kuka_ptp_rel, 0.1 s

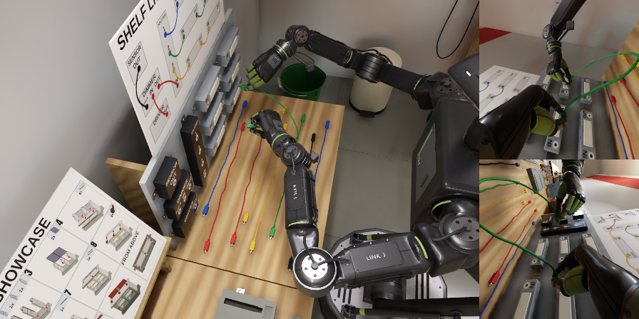R joints 60 45 -32 81 95 -62 -80, 635 -238 199, 69 16 -70, 4 97 26, 1, tips 16 36 124, 16 59 126, 6 45 62, -10 43 55, -22 42 50. L joints 83 29 -84 105 22 -32 24, 573 -66 204, 77 -25 -59, -11 86 -50, 1, tips 15 -37 125, 17 -59 126, 6 -45 63, -10 -43 56, -22 -42 51. Torso joints 351. Base. Camera 363 670 1066, 20 -56 -80, -96 -28 -5

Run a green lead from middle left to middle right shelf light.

R: PTP_REL {A1 0.12, A2 -0.39, A3 -0.02, A4 -0.63, A5 -0.01, A6 0.06, A7 -0.93}
R: GRIP(0.0)
L: PTP_REL {A1 0.16, A2 -0.26, A3 -0.05, A4 -0.60, A5 0.46, A6 0.43, A7 -0.11}
L: GRIP(0.2)
L: SET_thumb({thumb_x -0.7, thumb_y 1.1, thumb_z -0.3})
